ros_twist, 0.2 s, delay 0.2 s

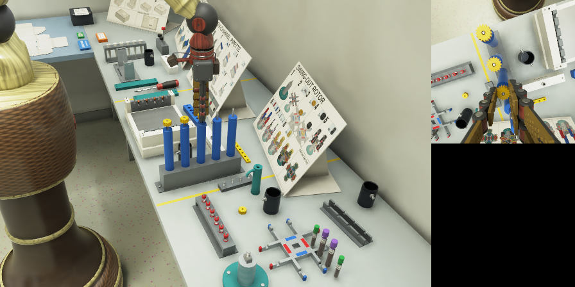R 556 -327 254, 0 0 -100, 24 97 0, 20. Base. Camera 206 -1293 886, 31 75 -59, 93 -36 3

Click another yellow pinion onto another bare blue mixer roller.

twist: {linear: {x: 0.000, y: 0.000, z: 0.000}, angular: {x: 0.00, y: 0.00, z: 0.00}}
gripper: {position: 0.033}
cmd_vel: {linear: {x: 0.000, y: 0.000}, angular: {z: 0.00}}
